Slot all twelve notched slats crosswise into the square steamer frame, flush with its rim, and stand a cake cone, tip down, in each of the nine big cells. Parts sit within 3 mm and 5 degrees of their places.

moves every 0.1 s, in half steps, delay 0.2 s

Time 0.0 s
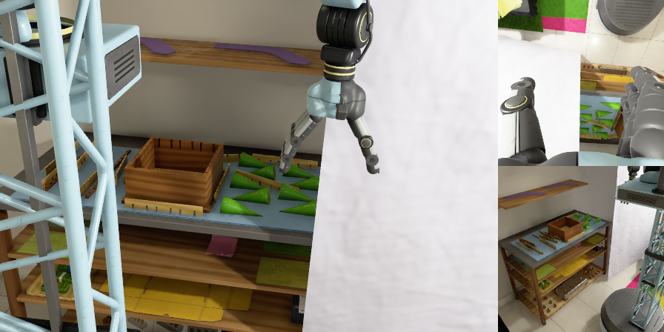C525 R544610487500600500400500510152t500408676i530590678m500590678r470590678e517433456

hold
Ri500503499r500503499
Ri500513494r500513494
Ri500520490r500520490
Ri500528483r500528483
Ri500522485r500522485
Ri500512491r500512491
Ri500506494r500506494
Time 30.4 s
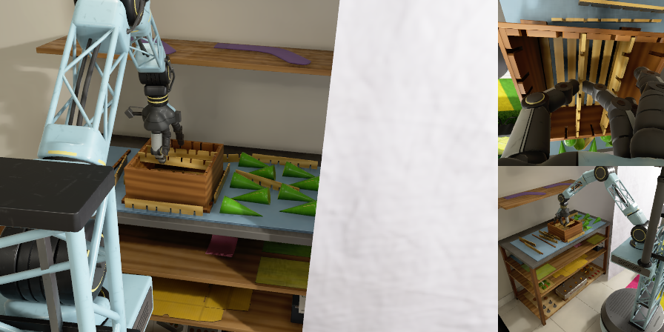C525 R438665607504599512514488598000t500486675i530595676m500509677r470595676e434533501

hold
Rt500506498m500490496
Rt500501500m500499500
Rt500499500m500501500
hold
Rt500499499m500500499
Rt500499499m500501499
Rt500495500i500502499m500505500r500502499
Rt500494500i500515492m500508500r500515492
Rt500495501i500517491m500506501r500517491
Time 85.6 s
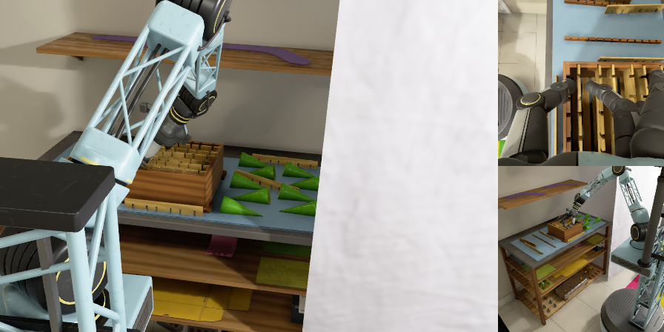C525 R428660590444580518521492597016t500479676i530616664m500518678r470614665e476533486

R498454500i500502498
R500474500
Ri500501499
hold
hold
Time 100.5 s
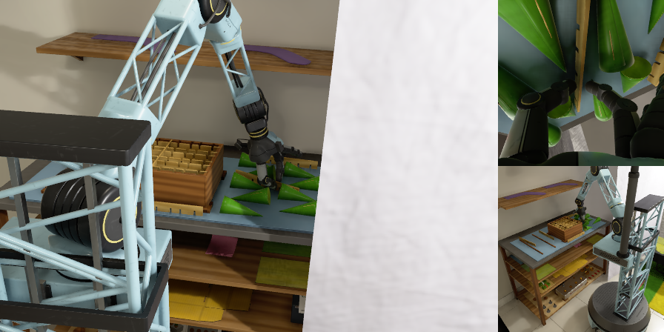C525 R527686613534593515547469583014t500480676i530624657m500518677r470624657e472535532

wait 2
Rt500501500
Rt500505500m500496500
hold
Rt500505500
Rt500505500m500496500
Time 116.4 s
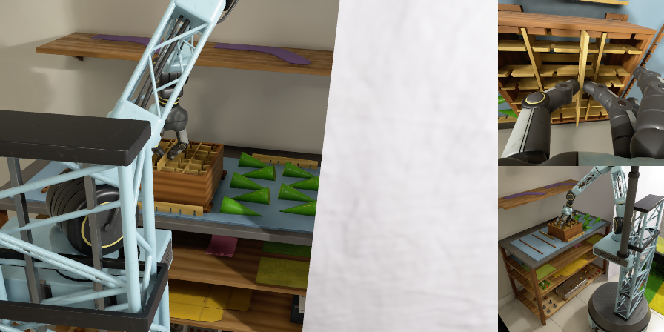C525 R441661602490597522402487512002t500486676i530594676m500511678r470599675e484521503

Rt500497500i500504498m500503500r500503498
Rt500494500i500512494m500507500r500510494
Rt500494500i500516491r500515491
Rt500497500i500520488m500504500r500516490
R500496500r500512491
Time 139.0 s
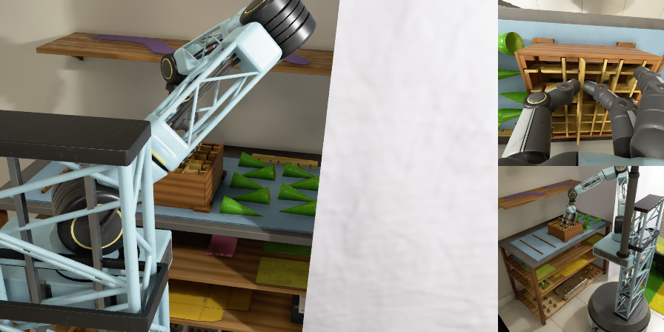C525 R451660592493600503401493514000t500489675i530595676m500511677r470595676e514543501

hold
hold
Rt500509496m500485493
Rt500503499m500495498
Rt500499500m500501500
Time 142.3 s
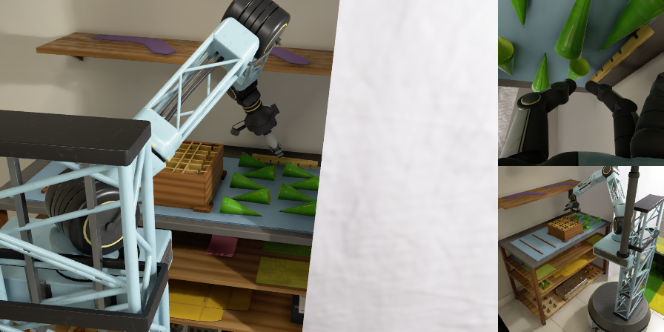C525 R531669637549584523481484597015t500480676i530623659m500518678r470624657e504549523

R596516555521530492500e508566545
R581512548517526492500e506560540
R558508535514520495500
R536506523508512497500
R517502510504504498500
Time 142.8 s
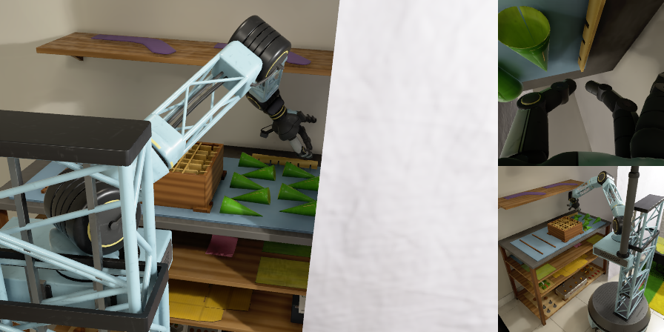C525 R557675652562576522509465593015t500480676i530623659m500518678r470624657e506566535

R504500504
hold
hold
R498516502
R497532506
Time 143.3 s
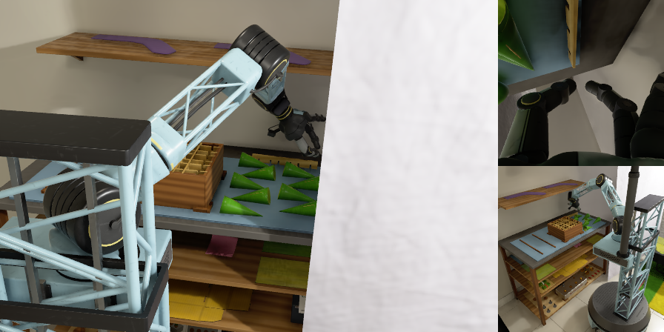C525 R562675655564574521513462591015t500480676i530623659m500518678r470624657e506570538

R497548506
R498550502
R498542500e505526510
R498528500502498498500
R500516500
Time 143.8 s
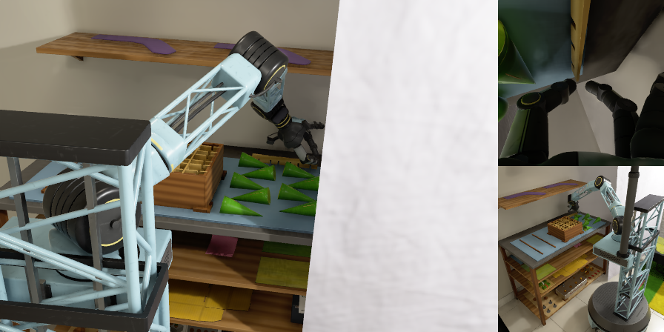C525 R562684656564574521513462592015t500480676i530623659m500518678r470624657e506575541

R498504500500500500500
hold
hold
Rt500502500i500502498m500499500
Rt500505500m500496500
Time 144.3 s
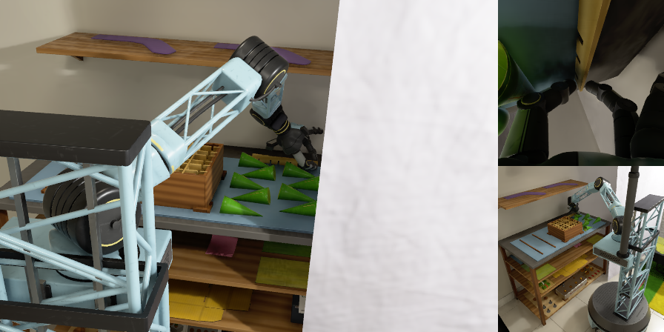C525 R562688656564573522513462591015t500480676i530623659m500518678r470624657e506577542

R500500500
Rt500505500m500496500
Rt500505500m500496500
Rt500505500m500496500
Rt500502500m500495500
Rt500503498m500496498r500500501
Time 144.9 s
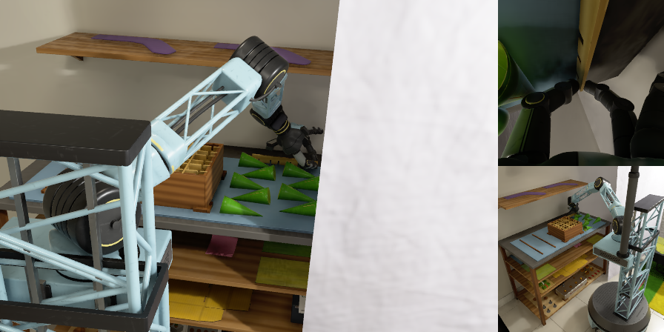C525 R562688656564573522513462591004t500486676i530622660m500513678r470624657e506577542

Rt500507496i500499500m500489494r500495504
Rt500512494i500496504m500482491r500493506
Rt500513494i500493506m500482491r500493506
Rt500512495i500493505r500492506
R500496500i500493505r500492506
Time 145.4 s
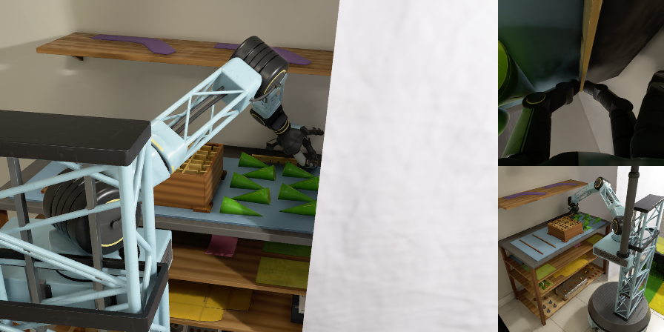C525 R562688656564573522513462591000t500488675i530618663m500511677r470620661e506577542

R500474500i500493505m500482492r500492506
R498450496i500493505r500492505
R480440480504506502500r500492505e496452476
R460444462509514505500i500498501r500492505
R434454442513524511500i500501499r500492505
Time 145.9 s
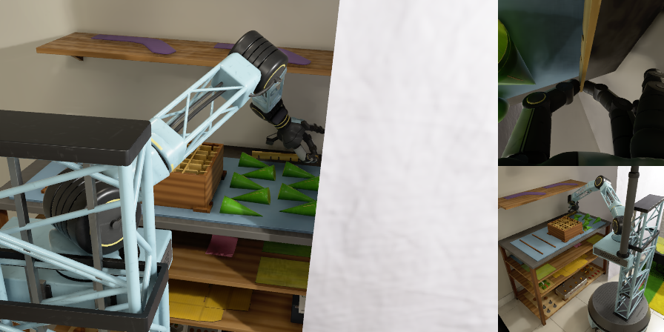C525 R561681655564573522513461591000t500488675i530608670m500511677r470608669e505574541

R417464426515530515500
R406476417514534517500e480428460
R403480415510536519500e482438462
R400482417506540522500e481448468
R400480419500542524500e481456472
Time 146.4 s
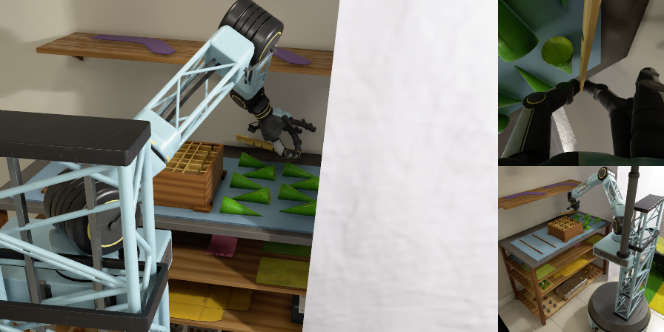C525 R541671637561577517538453579000t500488675i530603673m500511677r470599675e501554531

R398478421494544525500e482464480
R398474423488546525500e483472486
R396472426484546526500e483480492
R397472430482548524500e485486495
R397470430480548522500e486490501
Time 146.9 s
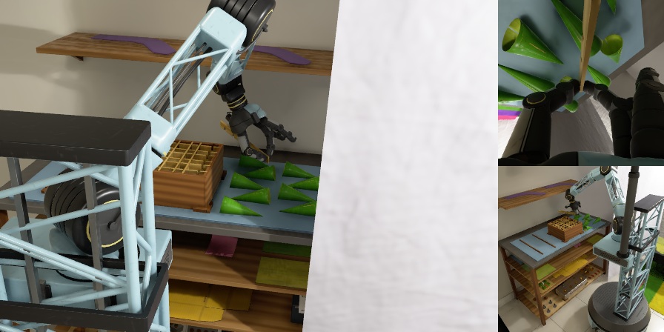C525 R514665616547588494574465558000t500488675i530603673m500511677r470599675e496542523

R397468430478548518500e486492505
R397466430475550516500e485496508
R399466431471550515500e485498509
R408464437471546511500e485500511
R416466444471544509500e487502513
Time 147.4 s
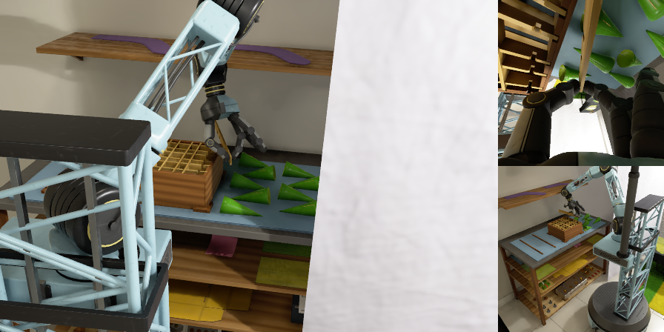C525 R487657596523590463596485524000t500488675i530603673m500511677r470599675e491538522

R431478454475536506500e494510517
R449494467478528504500
R468512479484518504500
R483524492490510503500
R494520497
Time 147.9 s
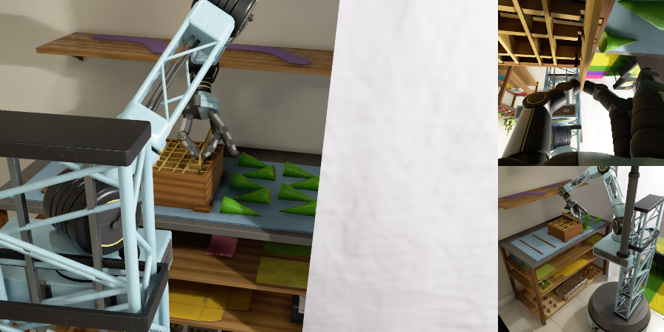C525 R468651583503581441600492495000t500488675i530603673m500511677r470599675e488538525

hold
hold
hold
R504506500502504496500
R506510499503506494500
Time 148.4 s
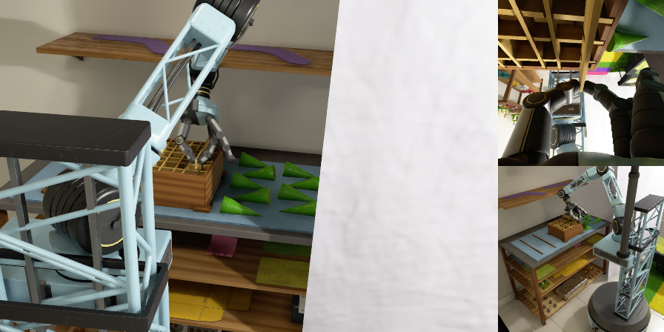C525 R467654582501579439599493492000t500488675i530603673m500511677r470599675e488540527

R504512500502504496500
R500512500
R498510504
R501504506
R501504506502500498500
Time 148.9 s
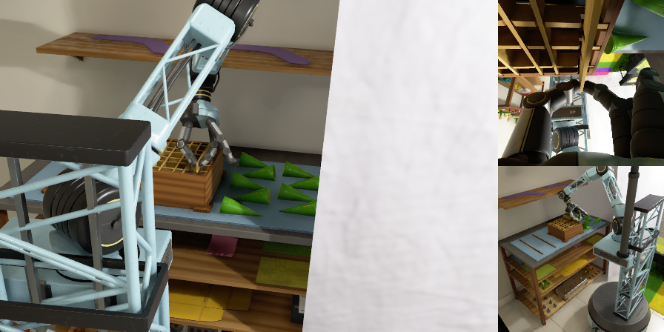C525 R468657582501580439599490489000t500488675i530603673m500511677r470599675e488541528

R500508502504500498500
R500512500506500499500
R500514498506500499500e507498493
R500508500
R500502502502500500500
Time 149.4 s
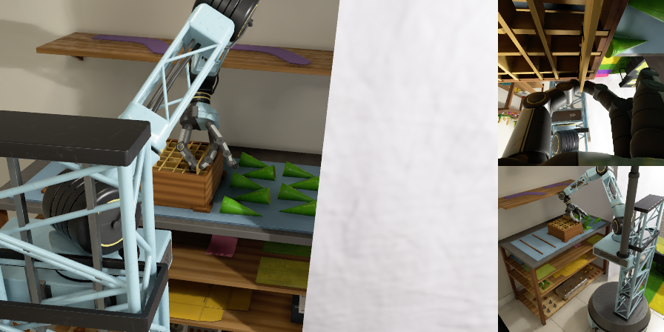C525 R468660583502581442599489489000t500488675i530603673m500510677r470599675e488541528

R500500500
hold
Rt500509496i500504498m500486494
Rt500503499i500501499m500495498
Rt500499500i500499500m500501500
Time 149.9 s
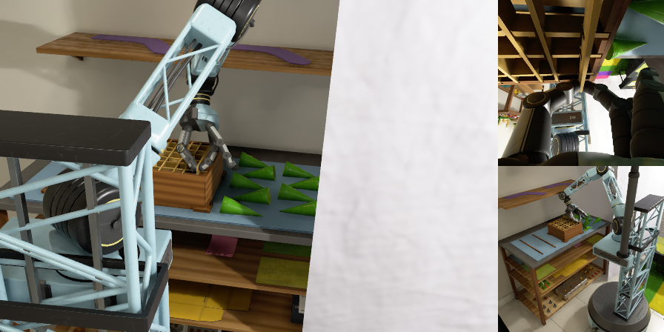C525 R468660583502582443599489489000t500488675i530603673m500510677r470599675e489541528

Ri500499501
Rt500499500
Rt500499500m500500499
Rt500496500i500502499m500503500r500503498
Rt500494500i500508495m500506500r500511494
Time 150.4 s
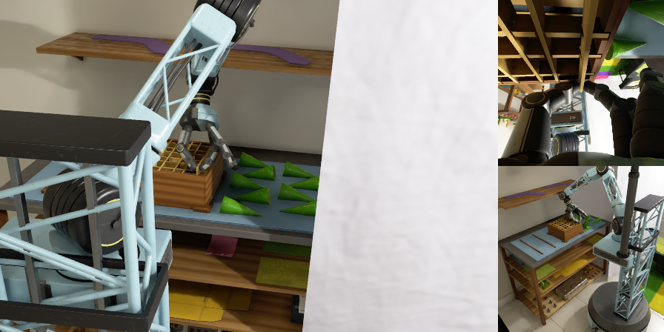C525 R468660583502582443599489489003t500486676i530604673m500513678r470599675e489541528

Rt500494500i500514490r500515490
Rt500496500i500510492r500518487
R500496500i500506495r500514489
R500476500i500505496r500511491
R500452500r500506495
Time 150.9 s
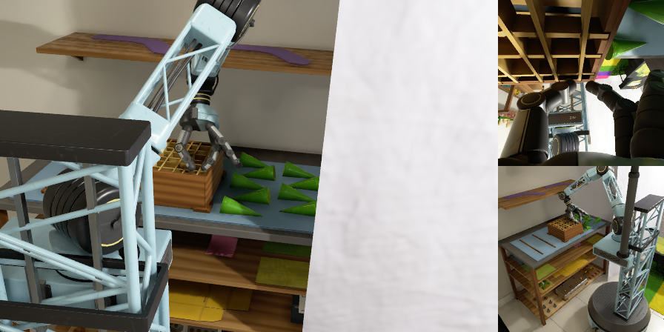C525 R468660583502582443599489489015t500480676i530613667m500518677r470615664e489541528

R500446500i500507494
R500456500i500505496e496484484
R500476500i500505496r500501499
Rr500501499
Ri500505496
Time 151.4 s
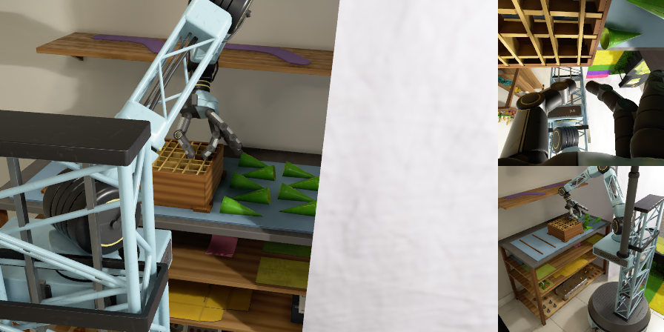C525 R468650583502582443599489489016t500479676i530615665m500518678r470624658e486536524

Ri500505496
Ri500505496
Ri500505495e482490502
Re464482503
Re456480504
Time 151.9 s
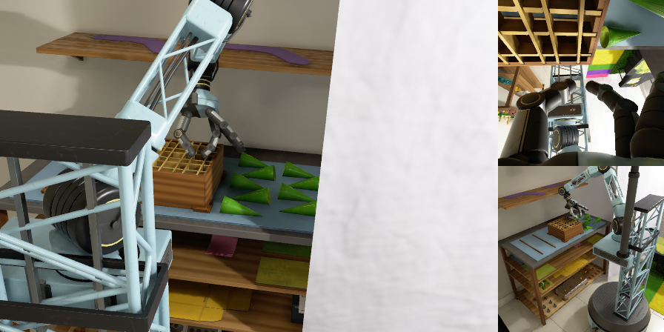C525 R468649583502582443599489489016t500479676i530622660m500518678r470624657e487536523

Re456480504
Re458482506
Re458484504
Re458486506
Re458486506
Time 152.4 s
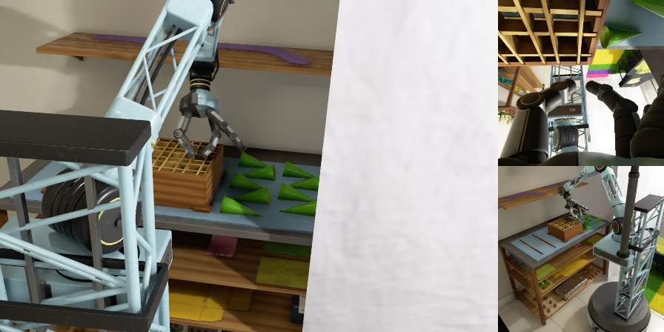C525 R468649583502582443599490489016t500479676i530625657m500518678r470624657e476531525

Re460488506
Re460490506
Re460490506
Re462492506
hold
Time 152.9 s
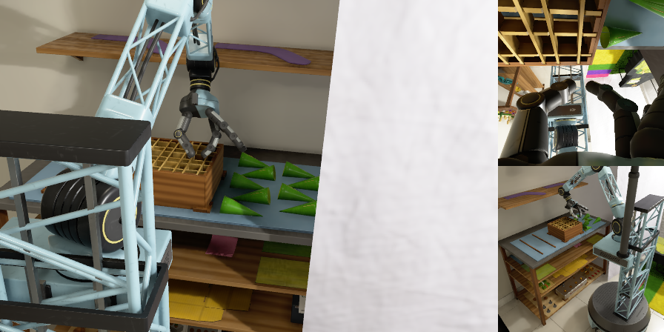C525 R468649583502582443599490489016t500479676i530625657m500518678r470624657e466528526

hold
hold
hold
hold
R500498500e492504497
Re491510493
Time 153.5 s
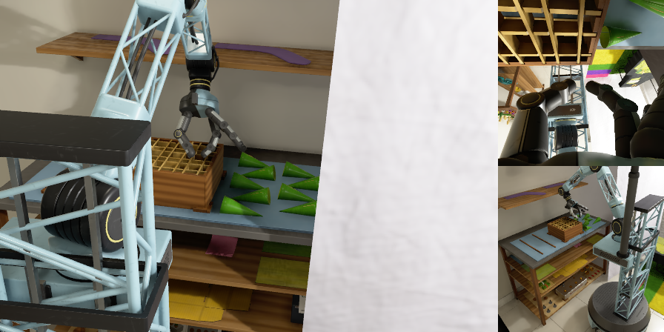C525 R468649583502582443599489489016t500479676i530625657m500518678r470624657e461527527

Re493516489
Re495518486
Re495522486
Re494524484
Re494528484
